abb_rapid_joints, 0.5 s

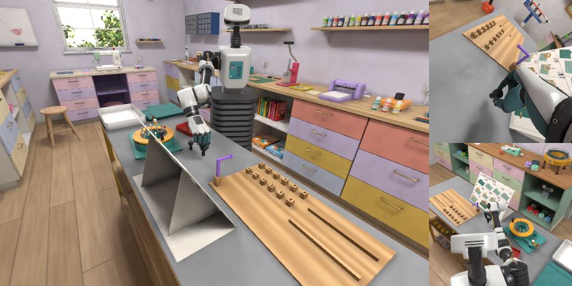R joints 58 6 64 24 -84 -30, 691 -229 74, 0 0 -100, 86 51 1, 10, tips 15 30 124, 15 65 125, 6 45 63, -10 42 56, -22 42 51. Torso joints 270. Base. Camera 1486 -239 504, -89 7 -46, 7 100 1
MoveAbsJ [58.1,6.2,64.1,23.7,-84.4,-29.7], vmax, fine, tool0;
g_MoveTo 10.4;
Set_thumb [15.0,29.5,123.8];
Set_index [15.1,64.5,124.7];
Set_middle [6.5,45.2,62.5];
Set_ring [-10.5,42.1,56.2];
Set_little [-22.0,41.7,50.7];
Set_torso [269.7];
Set_base [0.0,0.0,0.0];

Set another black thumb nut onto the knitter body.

MoveAbsJ [59.1,6.3,64.7,23.6,-86.1,-29.1], vmax, fine, tool0;
g_MoveTo 0.0;
Set_thumb [16.3,45.1,118.7];
Set_index [17.2,49.8,119.8];
Set_middle [6.5,44.4,63.1];
Set_ring [-10.7,42.3,55.9];
Set_little [-21.6,41.7,50.6];
Set_base [0.2,-0.1,0.0];
